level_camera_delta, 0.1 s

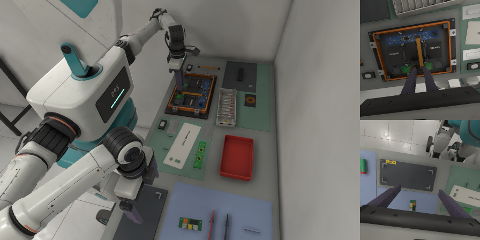R -137 613 255, 1 100 0, 25 0 97, 128. L -40 664 809, 1 100 0, -25 1 -97, 23. Base. Camera 1519, -5 75 66, 100 6 0

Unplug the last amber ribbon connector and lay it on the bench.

R501499500 L498517493499500501500 B500500500
